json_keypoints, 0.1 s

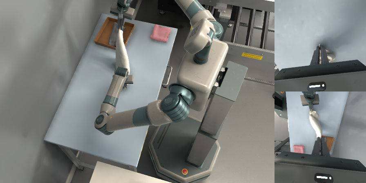R 595 -174 1246, 17 3 -98, 97 17 17, 6. L 507 -1 865, 10 -19 -98, 90 43 1, 7. Base. Camera -71 810 2609, 24 -41 -88, -89 -45 -4
{"right": {"points": [574.7, -176.8, 1364.1, 582.7, -175.9, 1243.7, 607.7, -171.6, 1248.1]}, "left": {"points": [495.9, 21.7, 982.5, 519.3, 5.1, 865.3, 495.4, -6.4, 865.1]}, "base": [0.0, 0.0, 0.000]}

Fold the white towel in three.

{"right": {"points": [575.1, -176.7, 1364.2, 582.4, -176.0, 1243.7, 608.6, -171.5, 1248.3]}, "left": {"points": [495.6, 22.1, 978.7, 518.4, 5.6, 861.2, 493.7, -6.2, 861.3]}}
